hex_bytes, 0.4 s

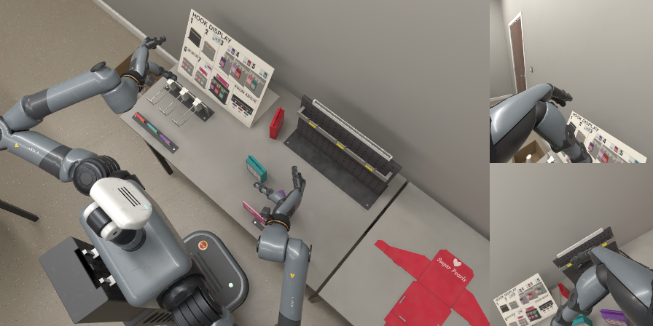R 36 1159 368, -40 42 82, 92 14 37, 96, tips 17 -13 122, 29 106 123, 6 107 125, -18 107 121. L -285 1064 717, 59 69 42, 34 26 -90, 96, tips 17 13 122, 29 -106 123, 6 -107 125, -18 -107 121. Base. Camera 1584, -5 94 34, 100 5 0

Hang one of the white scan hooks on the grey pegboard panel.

7FC8057F480080080000080080080080080080080080080080080080080E80780F8008008000008008008008008008008008008008008008008008008E8
